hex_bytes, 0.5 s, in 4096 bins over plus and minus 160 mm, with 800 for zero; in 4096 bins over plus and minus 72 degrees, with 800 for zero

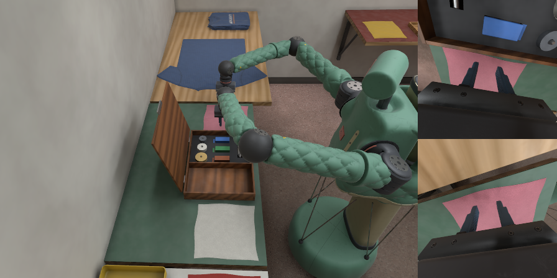R 65 1142 1467, -1 99 -15, 100 0 -10, 40. L 55 1113 1234, 2 99 13, -100 0 10, 40. Base. Camera 1189, -2 70 71, 100 3 0

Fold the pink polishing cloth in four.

7FE7FE811800800800A1C74488F9728047E6806A3F800800800
